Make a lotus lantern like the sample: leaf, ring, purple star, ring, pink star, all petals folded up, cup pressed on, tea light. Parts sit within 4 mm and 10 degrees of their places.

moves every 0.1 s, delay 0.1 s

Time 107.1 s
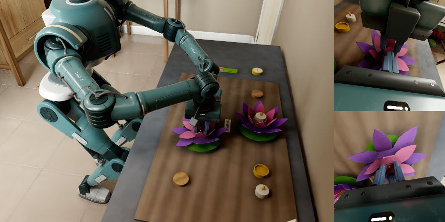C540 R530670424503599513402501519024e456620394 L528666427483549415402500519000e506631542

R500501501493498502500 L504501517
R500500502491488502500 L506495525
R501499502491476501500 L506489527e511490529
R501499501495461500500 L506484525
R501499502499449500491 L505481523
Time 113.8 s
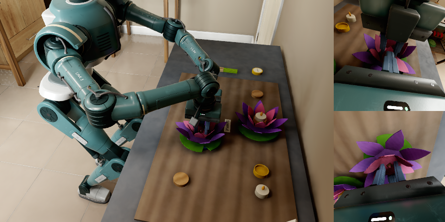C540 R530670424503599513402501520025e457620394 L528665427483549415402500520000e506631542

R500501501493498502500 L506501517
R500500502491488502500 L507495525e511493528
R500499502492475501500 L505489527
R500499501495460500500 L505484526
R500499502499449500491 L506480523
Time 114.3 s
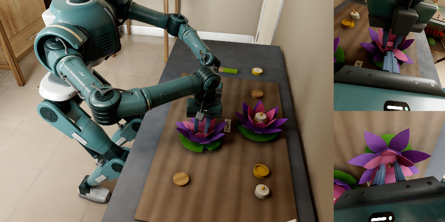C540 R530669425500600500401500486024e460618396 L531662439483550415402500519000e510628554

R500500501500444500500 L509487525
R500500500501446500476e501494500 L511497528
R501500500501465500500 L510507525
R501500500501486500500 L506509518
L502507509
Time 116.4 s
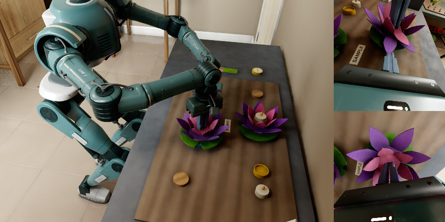C540 R530666425500600500410500457005e460616396 L532670445483550415402500519000e510633559

L494487474
R500498502 L494494478500500500500
L497499486
hold
L499501499
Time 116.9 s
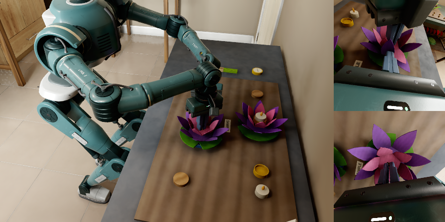C540 R530666425500600500410500457005e460616396 L530666435483550415402500519000e509630550

L500500507
L503499516
L506497526
R500498500500502500500 L506495532
R500498500499511500500 L501496537
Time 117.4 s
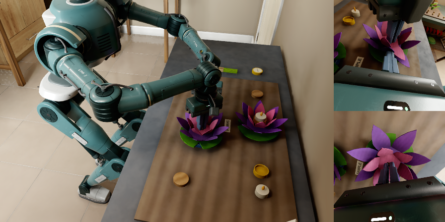C540 R530666425500600500410500457005e460616396 L532665443484550415402500519000e511630560

R500499500499522500500 L495501537e504496539
R500499500499530500500 L495512526
R500499500500533500500 L498522513
R500499500500531500500 L500528504
R500499500499527500500 L500526500
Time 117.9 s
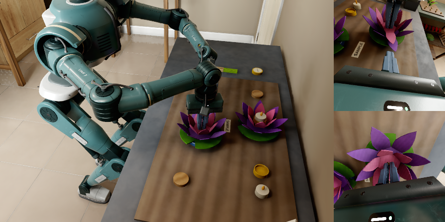C540 R530666425500600500400500501005e460616396 L530670456483550415402500519000e510633571

R499498500499517500500 L499516492
L499506486
L498495481
R500499500 L498487480
L498479479
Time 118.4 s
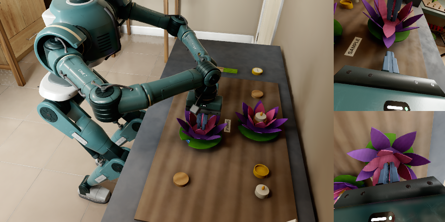C540 R530666425500600500402500521005e460616396 L530675450483550415402500519000e510635564

L498477478
L497480475
L497487474
L497494478
L499499486
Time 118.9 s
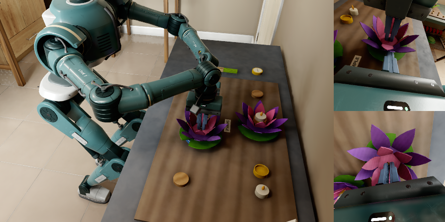C540 R530666425500600500402500521005e460616396 L529666437483550415402500519000e510630552

hold
L500500500
L501499508
L501499517
R500501500 L503499527
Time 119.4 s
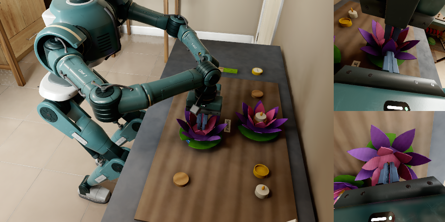C540 R530666425500600500402500521005e460616396 L529665437483550415402500519000e510630554

R500504500 L503498532
R500506500 L505490527
R500505500 L506482515
R500504500 L506479500
R500503500 L504482490
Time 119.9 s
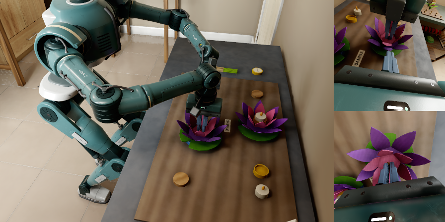C540 R530669425500600500402501521005e460617396 L531660449484550415402500519000e512627564

L502489490
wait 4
R500499500
hold
hold
hold
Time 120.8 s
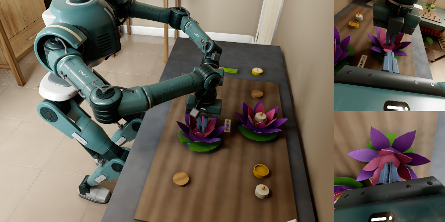C540 R530669425500600500402501521005e460617396 L532657446483550415402500519000e512625562

R500501500500499500519 L500501493
R500501500500498500500 L500504488
L499515492
L500526500
L502526504
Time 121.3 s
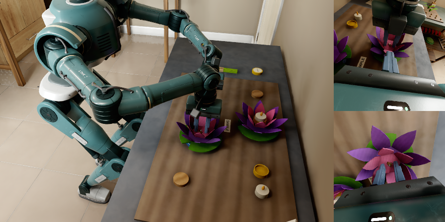C540 R530669425501600500402501519024e460618396 L532663443483550415402500519000e511629558

R500501498 L501518502
L499507497
R500502498 L498499491
R500502499 L497492486
R500503499 L496489483
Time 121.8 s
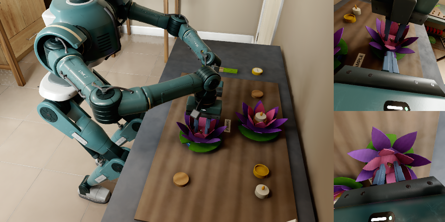C540 R530670424501600500402501519024e460618396 L532666440483550415402500519000e510631555

L495491481
R500503500501500500500 L494495478
R500503500504500500500 L495500477
R500502500508500499500 L495504478
R500502500510500498500 L496509483
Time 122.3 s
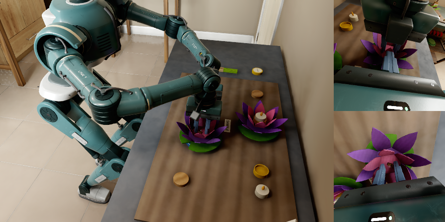C540 R530670424501600505402500519024e459618395 L529664429483550415402500519000e507630544

R500502500509500498500 L498511488
L499508495
L500507498
R500502501497499501500 L502505507
R500501501493499502500 L505502516
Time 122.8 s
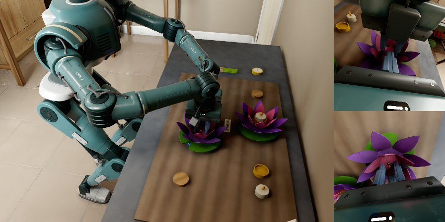C540 R530670424503599512402501519024e457619394 L529666428483550415402500519000e506631542

R500500501491500503500 L507497524
R500499501491500502500 L507489527
R500499502494500501500 L506484526
L505480524
R500500501 L506486525
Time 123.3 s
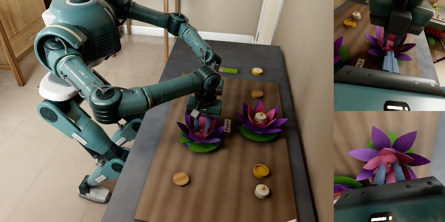C540 R530669425501600500402501519024e460618396 L532660441484550415402500519000e511628556

L507497528
L507506526
L504510519
L502508510
hold
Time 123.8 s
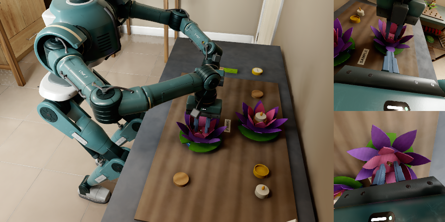C540 R530669425501600500402501519024e460618396 L534662452483550415402500519000e511630567

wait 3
R500500499
hold
R500500499
R500500499500500500476
hold
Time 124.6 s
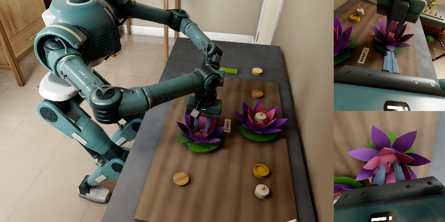C540 R530669425501600500402501519024e460618396 L534662452483550415402500519000e511630567

hold
hold
hold
hold
L499501501
R500497500500499500500 L493505504
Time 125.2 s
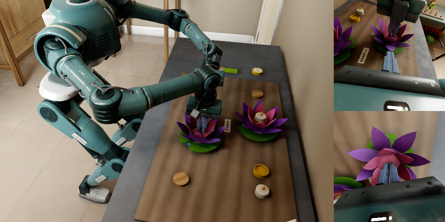C540 R530669424500600500402500519005e460618396 L534662452483550415402500519000e511630567

R500493500500498500500 L488512508
R500490500500498500500 L491519509
R500490500500497500500 L497525508
R501493500 L500527504
R501496501500498500500 L501525500
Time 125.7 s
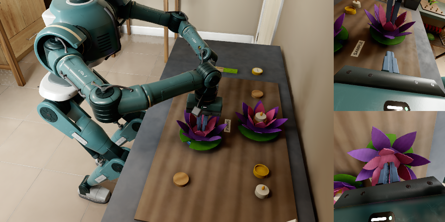C540 R530666424500600500401500515005e460616396 L531672455483550415402500519000e510635571

L499516493
L498506486
L497495481e501493483
L498487480
L498480479
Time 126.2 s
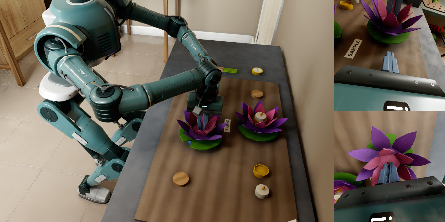C540 R530666425500600500401500514005e460616397 L530674448483550415402500519000e510636563

L497477478
L497480475
L497487475
L498494480
L499499489
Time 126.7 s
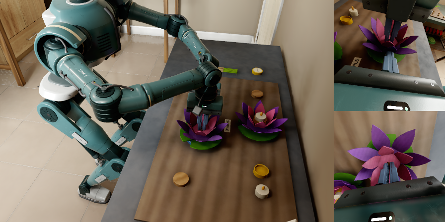C540 R530666424500600500401500514005e460616397 L529666436483550415402500519000e509631552

hold
L500501501
L501499507
L501499514
R500501500 L503499525
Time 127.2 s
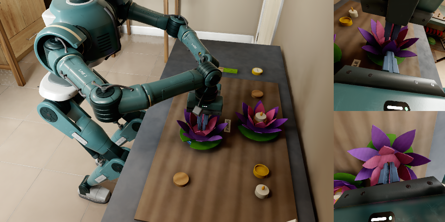C540 R530666425500600500401500514005e460616397 L529666438483550415402500519000e510631554

R500504500 L503498531
R499506500 L505490527
R499506500 L505481515
R500504500 L505479500
R500502500 L504482489
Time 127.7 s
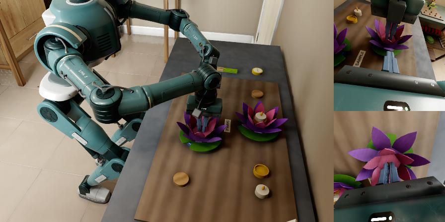C540 R530669424500600500401500514005e460618396 L532660448484550415402500519000e512628564

R500500500 L502490489
hold
hold
hold
hold
R500501500500500500511 L500492501
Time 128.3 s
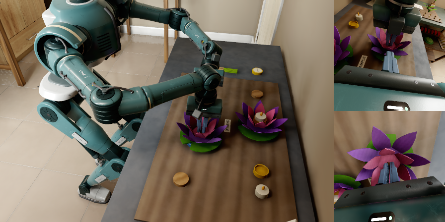C540 R530669425500600500401500514005e460618396 L532657445483550415402500519000e512626561

L500484503
L500482512502498501500
L500486523504496502500
L501491532507491503500
R500499500 L502495536510488504500e502465534
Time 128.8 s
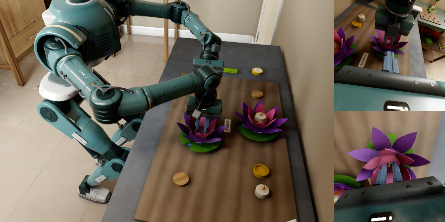C540 R530669425500600500401500514016e460618396 L532650454488554417401496512000e513618570

R500492500 L502497541511486504500
R500483500 L502497546511485504500
R500469500 L501498549511484504500
R500460500 L501497550511484504500
R500463500 L501497550510484504500
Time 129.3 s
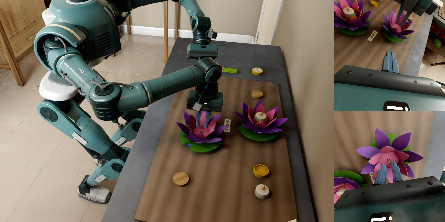C540 R530658424500600500401500514016e461613397 L532649478505569428402490484000e509599589

R500475500 L502497550510484503500
R500488500 L502498551510483502500e481474530
L502497551509482502500e479476530
L501497551508482502500e478482530
L501497551508482502500
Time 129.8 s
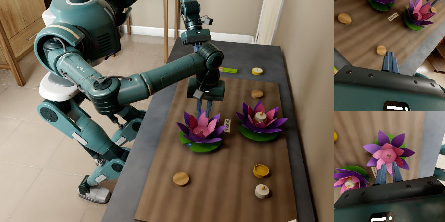C540 R530651424500600500401500514016e461610397 L532647505521580444412490453000e499586606

L502497551508482501500
L502496550507482500500
L502496551507482500500
L502497549506482500500e477499526
L501498539505486499500
